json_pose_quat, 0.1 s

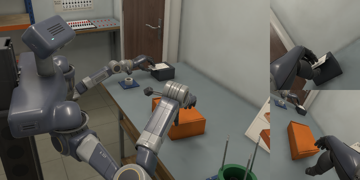R 498 -160 162, 16 18 -97, 63 74 24, 79, tips 15 0 125, 21 94 125, 4 93 125, -13 94 122, -27 95 107. L 624 480 79, 78 9 -62, -61 -8 -78, 20, tips 15 -30 125, 21 -65 125, 4 -65 125, -13 -64 122, -28 -67 109. Base. Camera 74 -936 727, 26 84 -47, 95 -30 0
{"right": {"position": [0.498, -0.160, 0.162], "rotation": [0.045, 0.342, 0.932, 0.113], "gripper": 0.079, "thumb": [0.015, 0.000, 0.125], "index": [0.021, 0.094, 0.125], "middle": [0.004, 0.093, 0.125], "ring": [-0.013, 0.094, 0.122], "little": [-0.027, 0.095, 0.107]}, "left": {"position": [0.624, 0.480, 0.079], "rotation": [0.325, -0.676, 0.594, -0.291], "gripper": 0.020, "thumb": [0.015, -0.030, 0.125], "index": [0.021, -0.065, 0.125], "middle": [0.004, -0.065, 0.125], "ring": [-0.013, -0.064, 0.122], "little": [-0.028, -0.067, 0.109]}, "base": [0.000, 0.000, 0.000]}

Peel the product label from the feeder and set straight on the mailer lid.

{"right": {"rotation": [0.045, 0.342, 0.932, 0.114], "thumb": [0.014, 0.000, 0.124], "ring": [-0.013, 0.095, 0.122]}, "left": {"position": [0.630, 0.481, 0.079], "rotation": [0.327, -0.676, 0.593, -0.290], "gripper": 0.012, "thumb": [0.015, -0.035, 0.125], "index": [0.021, -0.060, 0.125], "middle": [0.004, -0.060, 0.125], "ring": [-0.013, -0.058, 0.122], "little": [-0.028, -0.062, 0.109]}}
